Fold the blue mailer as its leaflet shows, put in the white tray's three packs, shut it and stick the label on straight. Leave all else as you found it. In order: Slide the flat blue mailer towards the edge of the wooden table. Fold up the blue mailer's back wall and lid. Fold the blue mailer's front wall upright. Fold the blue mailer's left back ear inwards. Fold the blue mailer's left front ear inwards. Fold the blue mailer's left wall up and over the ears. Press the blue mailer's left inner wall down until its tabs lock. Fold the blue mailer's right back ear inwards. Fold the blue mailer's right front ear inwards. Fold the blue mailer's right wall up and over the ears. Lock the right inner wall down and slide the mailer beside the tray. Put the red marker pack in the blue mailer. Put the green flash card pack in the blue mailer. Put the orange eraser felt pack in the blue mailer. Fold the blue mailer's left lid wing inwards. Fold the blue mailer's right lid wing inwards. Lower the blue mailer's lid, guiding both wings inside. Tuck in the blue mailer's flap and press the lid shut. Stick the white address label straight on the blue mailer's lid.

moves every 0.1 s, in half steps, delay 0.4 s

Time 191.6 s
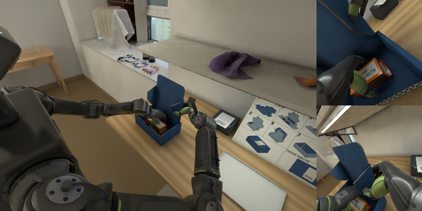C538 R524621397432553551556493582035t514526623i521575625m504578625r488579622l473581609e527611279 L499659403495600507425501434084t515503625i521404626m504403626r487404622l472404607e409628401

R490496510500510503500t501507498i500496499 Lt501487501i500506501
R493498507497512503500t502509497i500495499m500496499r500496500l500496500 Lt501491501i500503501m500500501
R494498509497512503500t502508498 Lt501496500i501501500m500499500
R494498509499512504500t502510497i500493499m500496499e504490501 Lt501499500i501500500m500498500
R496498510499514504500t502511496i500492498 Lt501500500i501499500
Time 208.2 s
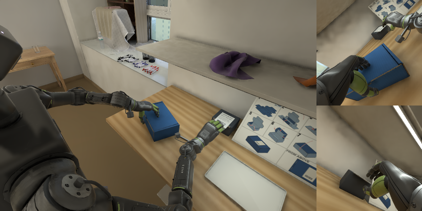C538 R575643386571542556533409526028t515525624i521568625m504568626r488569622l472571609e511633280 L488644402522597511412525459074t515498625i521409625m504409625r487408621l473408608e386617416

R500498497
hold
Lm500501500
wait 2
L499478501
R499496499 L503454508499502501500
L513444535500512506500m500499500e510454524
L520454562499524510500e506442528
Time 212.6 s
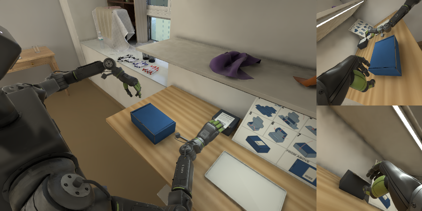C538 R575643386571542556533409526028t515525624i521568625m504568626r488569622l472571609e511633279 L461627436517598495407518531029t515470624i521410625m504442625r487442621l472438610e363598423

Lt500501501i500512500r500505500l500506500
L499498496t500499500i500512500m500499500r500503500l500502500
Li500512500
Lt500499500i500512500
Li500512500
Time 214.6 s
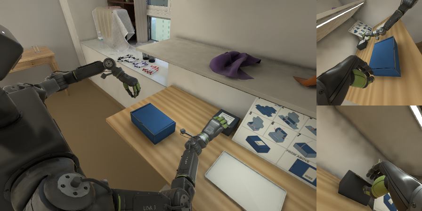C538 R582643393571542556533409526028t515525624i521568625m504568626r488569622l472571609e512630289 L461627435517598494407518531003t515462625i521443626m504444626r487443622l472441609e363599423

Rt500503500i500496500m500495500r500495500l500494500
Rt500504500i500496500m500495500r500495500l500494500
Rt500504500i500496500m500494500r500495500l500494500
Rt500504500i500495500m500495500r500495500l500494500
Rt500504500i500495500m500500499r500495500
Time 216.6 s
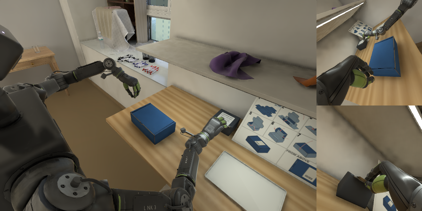C538 R583640393572541556532409526000t515541624i521552625m504553624r488552622l472550609e512629289 L462627435517598494407518531004t515462625i521444626m504444626r487443622l472441609e363599423

R479446482506500491500
R446450466507500493500
R416460460507502493500
R399476463504502493500e478530454
R392492470501502496500e476530462
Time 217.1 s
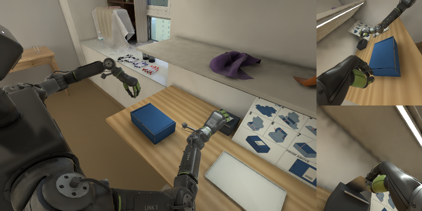C538 R583628394574533558526406521000t515542623i521552625m504553625r488549620l472550609e514627289 L461627435517598494407518531004t515462625i521444626m504444626r487443622l472441609e363599423

R388500474e469532469 Le501494501
R387502473501502499500e463534475
R387500473
R387500473500502497500
R387498473501502496500
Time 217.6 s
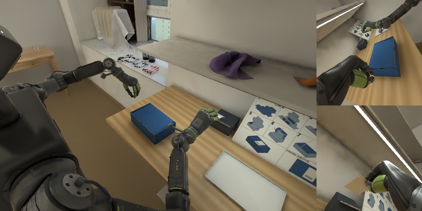C538 R561619385577527558521404517000t515542623i521552625m504553625r488549620l472550609e510635276 L461627435517598494407518531004t515462625i521444626m504444626r487443622l472441609e363599423

R387500475
R387502484501502499500e451528505
R391504494500502497500
R404506512501502496500
R418508529503502497500t502513495r500501500
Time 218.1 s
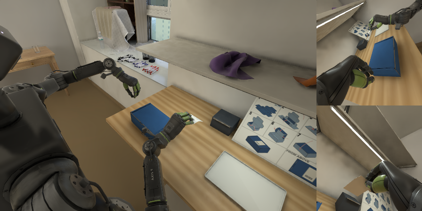C538 R531619378578525557519403516000t515542623i521552625m504553625r488549620l472550609e498644270 L461627435517598494407518531004t515462625i521444626m504444626r487443622l472441609e363598423

R428512544501502499500
R435512551501502499500
R440512556500502497500
R444512554500502497500e464496563
R454510544
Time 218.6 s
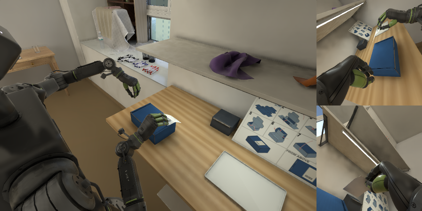C538 R504621379580523556517403515000t515542623i521552625m504553625r488549620l472550609e484651276 L461627435517598494407518531004t515462625i521444626m504444626r487443622l472441609e363598423

R466506531
R483502514
R496498501
hold
hold
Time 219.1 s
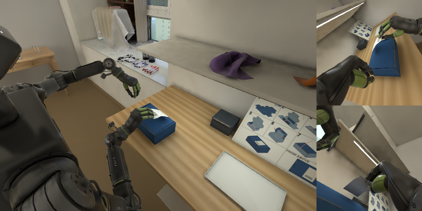C538 R488624394582521554516402514000t515542623i521552625m504553625r488550620l472550609e473651292 L461627435517598494407518531004t515462625i521444626m504444626r487443622l472441609e363598423

hold
hold
R501500496
hold
Rt503512495m500495497r500501500
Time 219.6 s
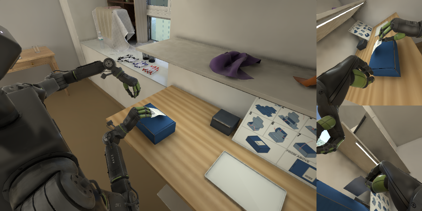C538 R486625396581521554516402514000t515542623i521552625m504553625r488550620l472550609e471651294 L461627435517598494407518531004t515462625i521444626m504444626r487443622l472441609e363598423

hold
hold
R499510496 L518498484501500501500
R499520496500500503500 L539500469503500506500
R500526494 L563502450503502508500
R499526493501500504500 L582504437504502510500
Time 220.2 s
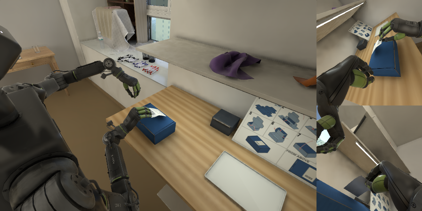C538 R486625396581521554516402514000t515542623i521552625m504553624r488551620l472550609e471651294 L461627435517598494407518531004t515462625i521444626m504444626r487443622l472441609e363598423

R499526493 L593506431504502510500
R497522494499500504500 L593504431504502510500
R499514496 L591504430504500510500
L586506433504500510500e599490485
L567520446503502508500
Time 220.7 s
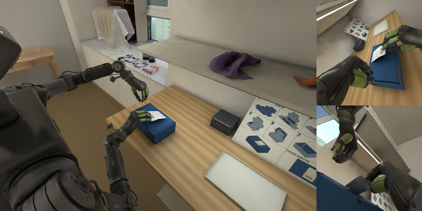C538 R485632395581523554518403514000t515542623i521552625m504553624r488551620l472550609e470651293 L477628424510599496406511533004t515462625i521444626m504444626r487443622l472441609e376599425

L545532463503502506500
L522540480
L507538493
L499532499
L499524499
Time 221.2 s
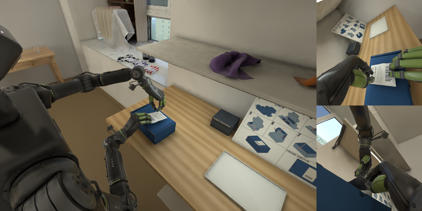C538 R485634395581524554520403515000t516542623i521552625m504553624r488551620l472550609e469652292 L498633408500600499406501534004t515462625i521444626m504444626r487443622l472441609e402599422

L500512497
Lm500499500
L499510499
Lt499500500
Rt501509497i500493497m500496498 Lt499500499
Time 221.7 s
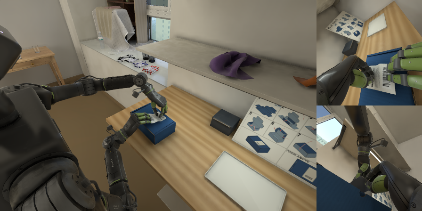C538 R485634395581524554519403515000t515542623i521552625m504553624r488551620l472550609e469652292 L500640407501600500406501535004t516463625i521444626m504444625r487443622l472441609e404603419

Rt500503499i500498499m500499499
Rt500499500i500501500m500501500r500501500l500501500
Rt500497500i500503500m500503500r500504500l500504500
Rt500495500i500505500m500505500r500506500l500505500 Lt499500500i500499500
Rt500491501i500508500m500506501r500508501l500510500
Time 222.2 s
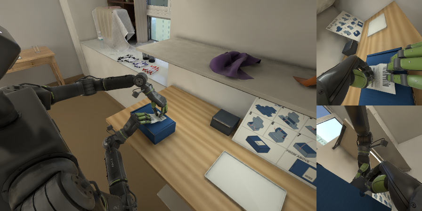C538 R485634395581524554519403515000t515542623i521552625m504553624r488551620l472550609e469652292 L500640407501600500406501535004t516463624i521444626m504444625r487443622l472441609e404603419

Rt500490501r500507501l500507500
Rt500491501l500506500
R497498497t499494500i500501500m500501500l500504500 Li500499500m500499501
R490500490r499501500
R481500482
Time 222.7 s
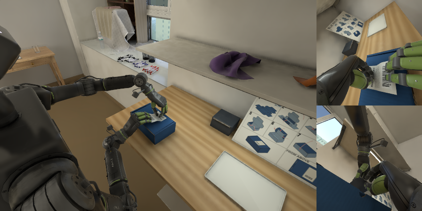C538 R485634395581524554519403515009t515535624i521559625m504559625r488558621l472558609e469652292 L500640407501600500406501535004t515463624i521444625m504444625r487443622l472441609e404603419

R474504478496496504500t500501500 Lt498500501i500499500m500498501
R469508475493492510500t500504500 Lt499500500m500499500
R459516471487488516500t500505500 Lt500496499i500502500m500501500
R455522469483484520500 Lt500494498i500504499
R462534473482482521500 Lt500495498
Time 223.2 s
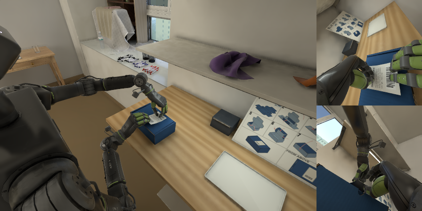C538 R482635392580525554520403515018t515528624i521561625m504561625r487561621l472563609e468652291 L500640407501600500406501535004t515463624i521444625m504444625r487443622l472441609e404603419

R476546482482480521500 Lt500497499i500502499
R491550492485482521500 Lt500505502i500498501m500498501
R504550499487486518500e518500481 L494508497m500497501
R513534507492492511500 L486506492i500497501
R518512513496496504500 L476506482t500505501i500497501m500497501
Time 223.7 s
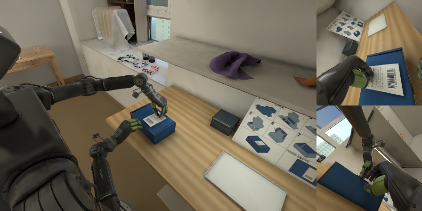C538 R471643386566545560532411532014t515532624i521561625m504561625r487561621l472563609e464655281 L501641407501600500406501535000t515458623i521446625m504446624r487443622l472441609e404603419

R511500508 L472506478t500505501
L470506476
L470506476t501504501
R500498497 L472506475t501503501
L473506476
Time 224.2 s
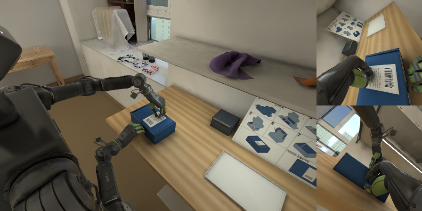C538 R473652388555557561538418543013t515532624i521561625m504561625r487561621l472564609e467655276 L498640405501600500406501534003t514461624i521443625m504443625r487443622l472441609e402603420

L473506476m499500500
L473506476
L473506476t502502501m500501500
L473506476e479498504
L474506478t502501501i500501500
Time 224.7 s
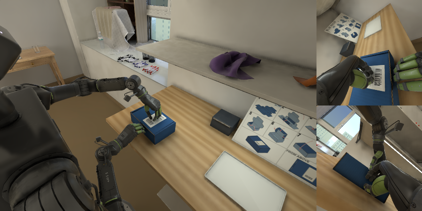C538 R473652388555557561538418543013t515532624i521561625m504561625r487561621l472564609e467655277 L491641400501600500406501534006t514463624i521443626m504443625r487443622l472441609e396605421

L481504485t503502501
hold
hold
Lt503502500
L497500497
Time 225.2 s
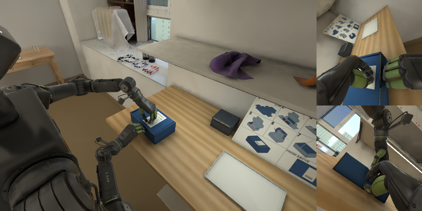C538 R473652388555557561538418543013t515532624i521561625m504561625r487561621l472564609e468655277 L485641395501600500406501535005t514463625i521443626m504443625r487443622l472441609e391604422

L496480499
R499498496 L489456506500498500500t500506500i500494499m500494500r500494500l500495500
R496492479 L463444529500494494500t499512500i500486500m500488500r501489500l500491500
R494486460t500496500i500504500m500505500r500505500l500505500 L435450554499490490500t498511500i500488500m500488500r501489500l500491500
R507478448499498501500 L417464570497486486500r500492500l500492500
R528472443 L410478574496484484500i500498500l500495500
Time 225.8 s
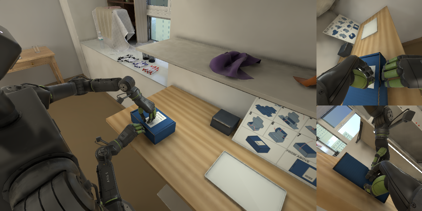C538 R473652388555557561538418543013t515532624i521561625m504561625r487561621l472564609e468655277 L484638395500600500406500535006t517465625i521444626m504443625r487443622l472441609e391604422

R556468437496496504500e553486440 L409484576496484484500
R576462434494494506500e573476434 L411484576496484484500
R586458433493494504500e580466430 L413484577497484486500
R586458433493494504500e580454427 L416484574497486486500
R582458434496494504500e581442426 L431486559497488489500
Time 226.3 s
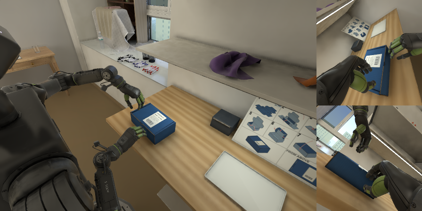C538 R477647376553559561539419544021t515529624i521565625m504566625r487566621l472568609e470654267 L465628412512599498403512523031t515476625i521431625m504431625r487430622l472429609e367598424

R576462437496494504500e577434427 L452490540499492493500
R563470450496496504500 L475494520500496497500
R545478466497496503500
R524488481
hold
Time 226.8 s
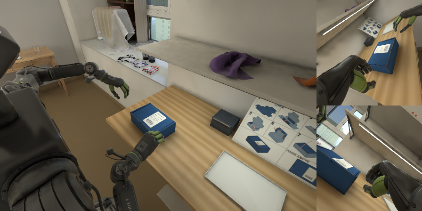C538 R499637358546565561539424551022t515529624i521565625m504566625r487566621l472568609e492643247 L444625431525597498404525510031t515476625i521431626m504430625r487430622l472428609e338588416

R499498499
hold
hold
L500498497
hold
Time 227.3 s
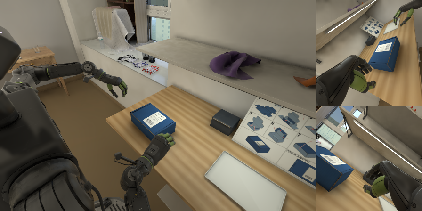C538 R507633352544567560539426554022t515529624i521565625m504566625r487566621l472568609e502632237 L442624432526597498404526509031t515476625i521431626m504430625r487430622l472428609e336586414

L503500497
hold
L500498497
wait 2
Rt500487500i500512500m500512500r500511500l500512500 Lt500510500i500489500m500489500r500489500l501491500
Rt500475500i500523500m500518500r500524500l500523499 Lt500522500i500477500m500481501r500479500l499478498
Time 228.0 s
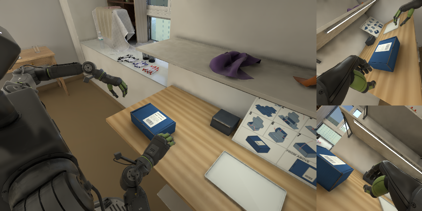C538 R507633352544567560539426554022t515529624i521565625m504566625r487566621l472568609e501633238 L442625432526597498404526509031t515476625i521431626m504430625r487430622l472428609e336586414

Rt500473500i500526500m500524500r501523501l499523498 Lt500523500i500478500m500482501r500480500l500478498
Rm500517500r501516500l501514497 Lm500485499r500486499
Rm500511500r500508500l501506498 Lt500506499m500492499
Lr500497500
Li500499500
hold
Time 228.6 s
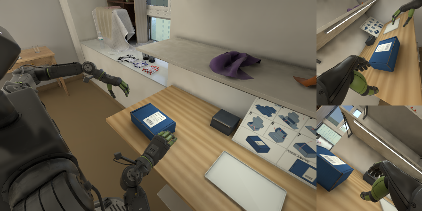C538 R507633352544567560539426554069t515504624i521590626m504587625r488589622l471592608e501633238 L442625432526597498404526509072t515497625i521409626m504412626r487410622l472406607e336586414

hold
hold
hold
hold
hold
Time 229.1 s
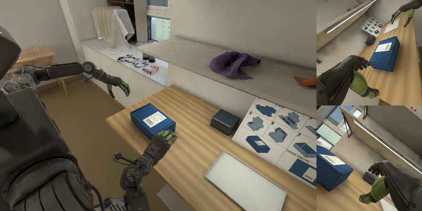C538 R507633352544567560539426554079t515499624i521594626m504594625r487595622l473596607e501633238 L442625432526597498404526509079t515500624i521406626m504406625r487405622l473406607e336586414

hold
hold
hold
hold
hold
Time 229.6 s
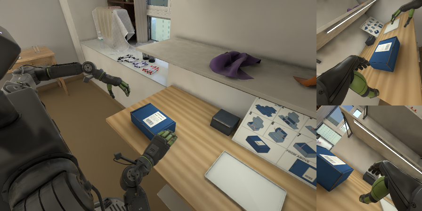C538 R507633352544567560539426554079t515499624i521594626m504594625r487595622l473596607e501633238 L442625432526597498404526509079t515500624i521406626m504406625r487405622l473406607e336586414

done
